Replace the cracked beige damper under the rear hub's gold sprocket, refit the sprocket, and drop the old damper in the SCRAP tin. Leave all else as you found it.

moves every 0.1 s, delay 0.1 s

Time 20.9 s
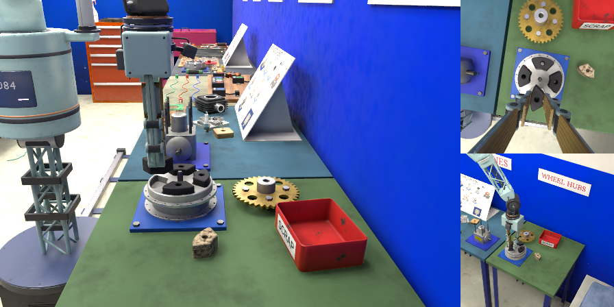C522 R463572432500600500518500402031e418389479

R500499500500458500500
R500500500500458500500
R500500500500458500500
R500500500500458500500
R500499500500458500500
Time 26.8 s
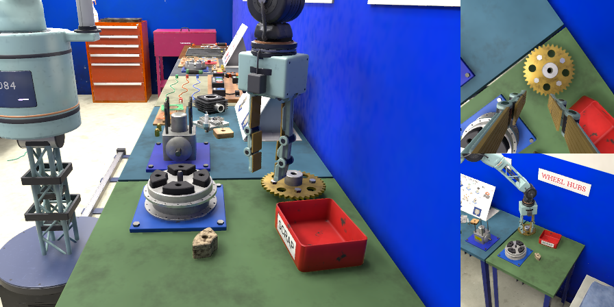C522 R521583443500600500576500435056e449419492

R501500500
R505498503
R511496507
R520493512
R528491516
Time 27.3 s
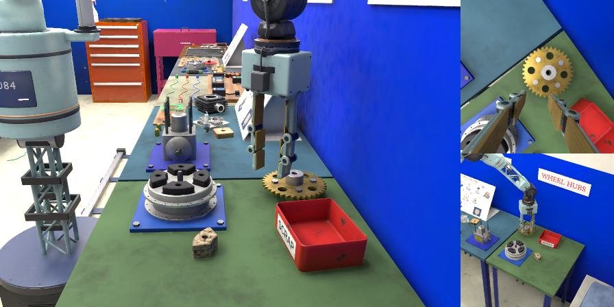C522 R524582445500600500576500434056e450419493

R530493518
R527500516500499500500
R521510512
R513518507
R506520503
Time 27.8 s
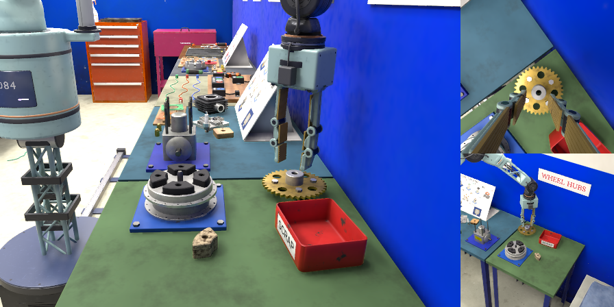C522 R537583453499600500576501435056e456425499

R502516501
R500513501
R500513500
R500511500
R500508500
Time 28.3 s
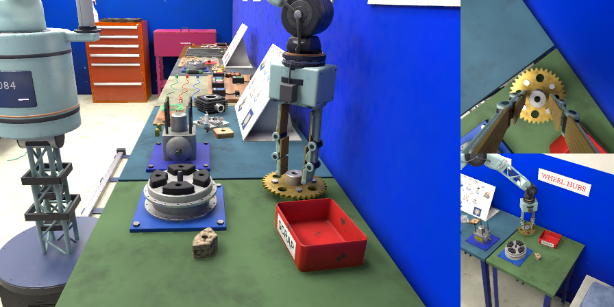C522 R538591454500600501576501435056e459431499

R500505500
hold
hold
R500500500500500500460
R500500500500500500460
R500500500500500500460
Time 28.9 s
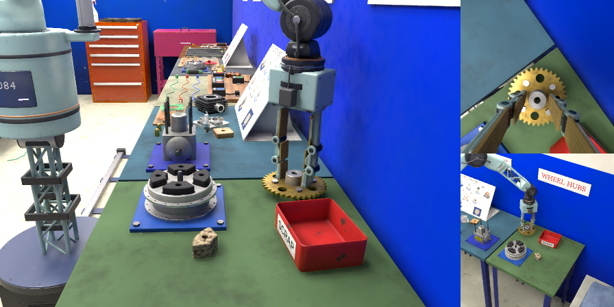C522 R538592453500600501576500435056e459433499

R500500500500500500460
R500500500500500500490
R500500500500500500490
R500500500500500500490
hold
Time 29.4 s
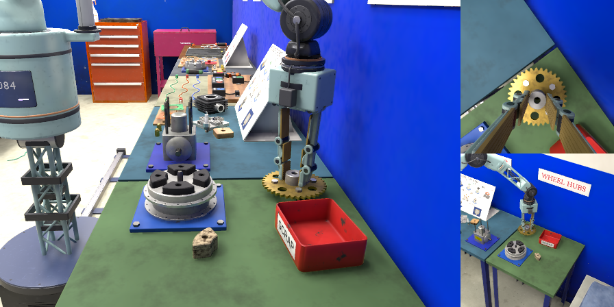C522 R538592454500600501576500435041e459433499

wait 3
R500492500
R498484500
R491471497
R482462494
R470461490
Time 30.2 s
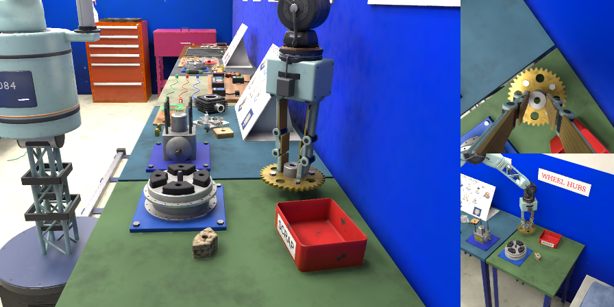C522 R536585453501600500576499435040e457428499

R460467487
R453475484
R450479484
R449483484
R449486484500501502500
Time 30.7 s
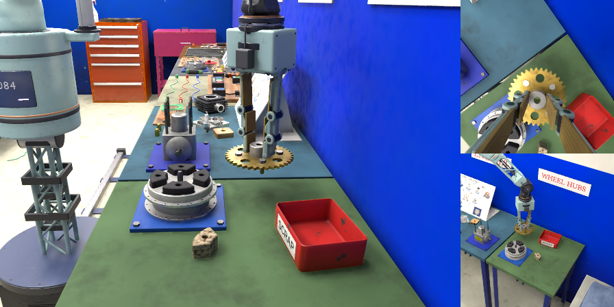C522 R514571446502600500576499435040e444406495

R448489484
R449489483
R450492483
R451494484
R457496486
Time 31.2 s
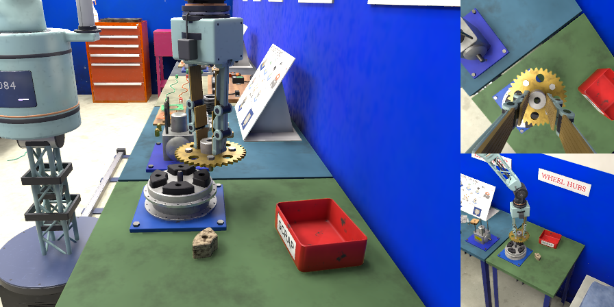C522 R487567437502600500576499435040e429393488

R465499490
R478503493
R488505496
hold
hold
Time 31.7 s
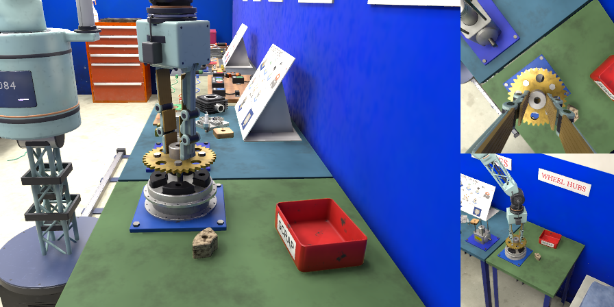C522 R474568432500600500576500435040e422390482

hold
hold
R500501500
R500504500
R500507500
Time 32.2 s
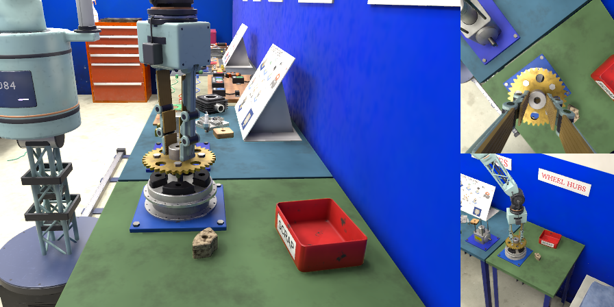C522 R474569432500600500576500435040e422390482

R499508500
R500510500
R500512500
R500513500
R500513500
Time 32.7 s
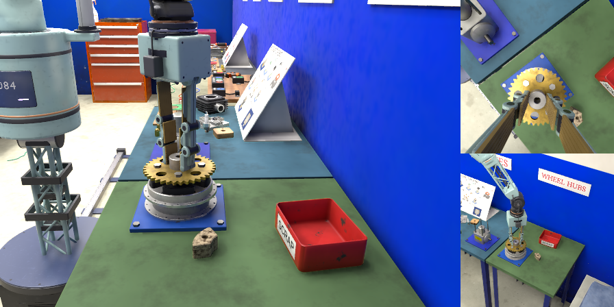C522 R474574432500600500576500435040e424394480

R499515500
R499513500
R500511500
R501513500
R500514500
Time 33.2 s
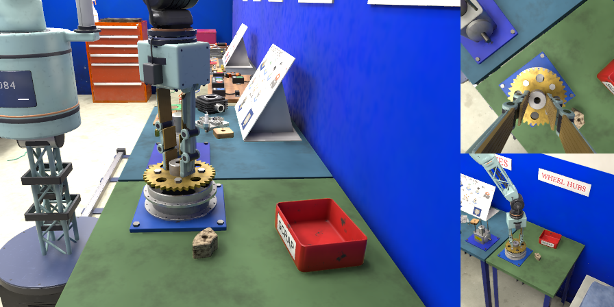C522 R474578432500600500576500434040e425396479

R500515500
hold
hold
R500507500
R500502500500500500513
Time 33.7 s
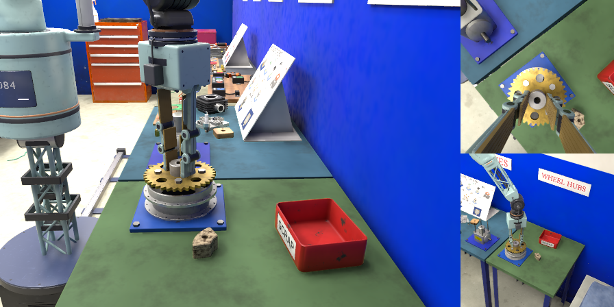C522 R474578432500600500576500435041e425397479

R500500500
hold
hold
hold
hold
R500492500
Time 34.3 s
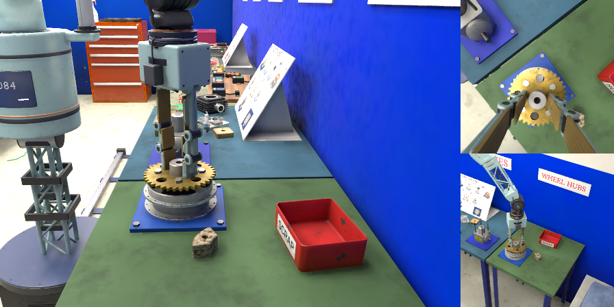C522 R474578432500600500576500435054e425397479

R500483500
R501472497500499500500
R503468493500498500500
R507473482500496500500
R511483472501494501496
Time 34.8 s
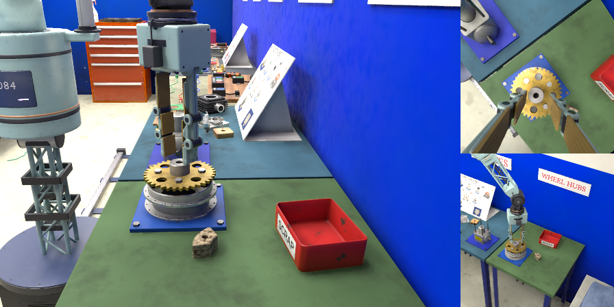C522 R475568431501600500577499436054e422390482

R517498461501492501500
R520509454500492500500
R521519451499493500500
R520525452499493499500
R518531457499493499500
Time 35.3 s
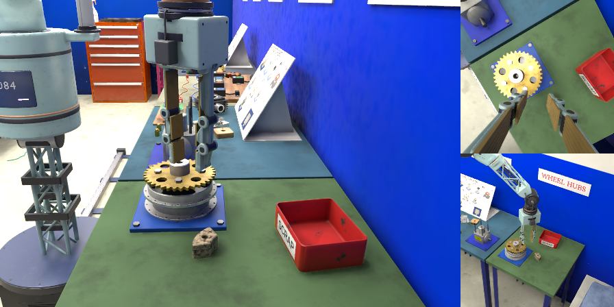C522 R482565414499600501583501445050e423403473

R515536463498493498500
R511538474497493498500
R506535485497493498500
R503526493497494498500
R501518497498495499500
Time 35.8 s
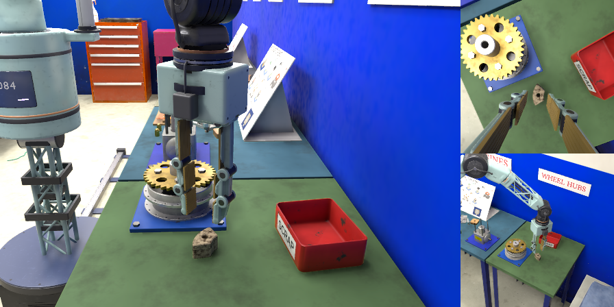C522 R490583395499600502590502457050e428427463

R500509499
R501503500
hold
hold
R500505500
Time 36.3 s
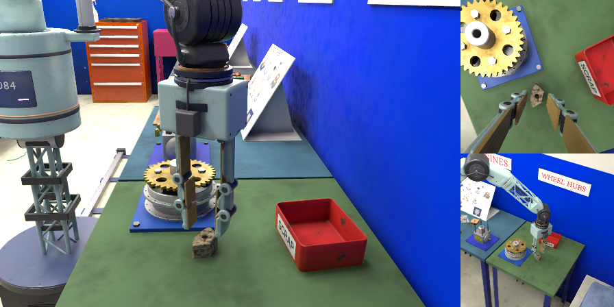C522 R491588394500600500592501461050e429430462

R500511501500501500500
R500515501
R500513500
R500510499
R500508500
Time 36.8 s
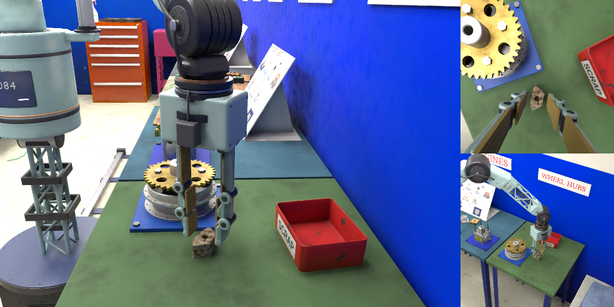C522 R491593395499600500592501460050e430433461

hold
hold
hold
R500500500500500500460
R500501500500500500460
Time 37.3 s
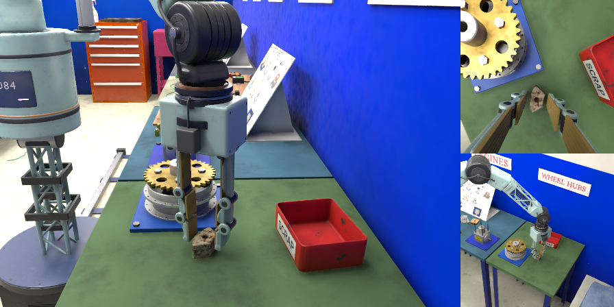C522 R491595395500600500592500460050e430434461

R500500500500500500460
R500500500500500500462
hold
hold
hold
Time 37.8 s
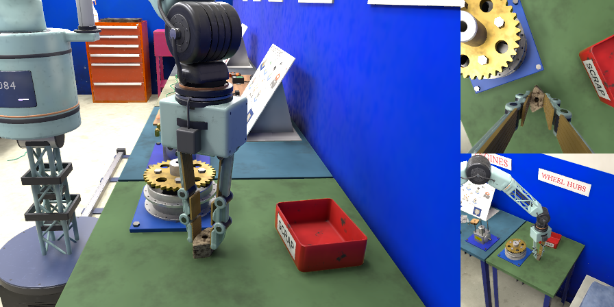C522 R491595395500600500592500460032e430434461

hold
R500492500
R503483500500501499500
R514474501500505499500
R527471503500508500500
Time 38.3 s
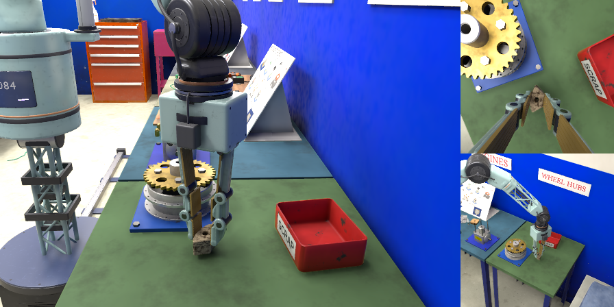C522 R491592395500600500592500460031e429432462

R541473505500510500500
R549477506499510500500
R554483506499511499500
R555486506499511498500
R555490506499511498500
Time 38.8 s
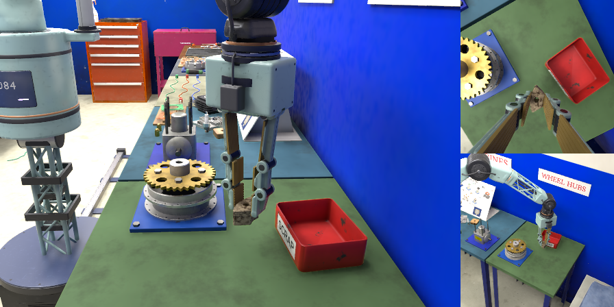C522 R509580397500600500584500446031e437435468

R555493506499511497500
R548499506499511497500
R539503505498510497500
R525508502499509497500
R513510501499507498500
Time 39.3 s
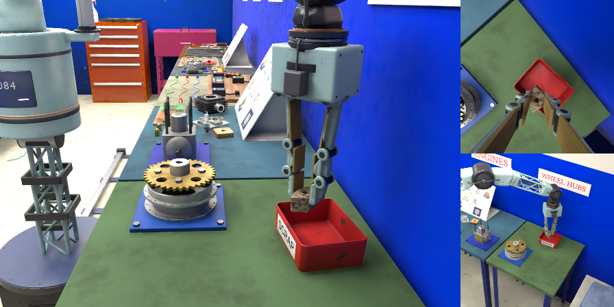C522 R537575401502600498571498429031e448456474

R505507500
hold
hold
hold
R500505499
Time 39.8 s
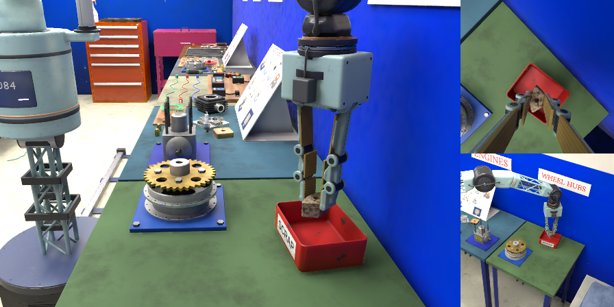C522 R540578401503600497566496425031e450460475

R501512499
R501521500
R500526500
R500527500
R501524499
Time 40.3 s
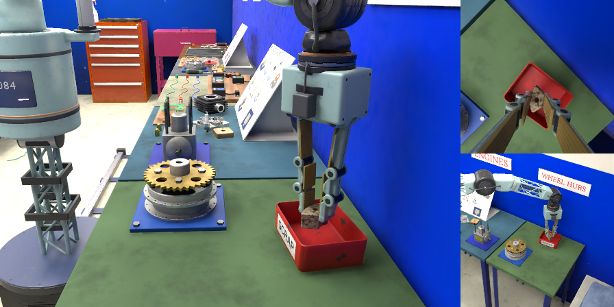C522 R541584401503600498566496425031e450467474

R500516500
R500510500500501499514
R500504500
hold
hold
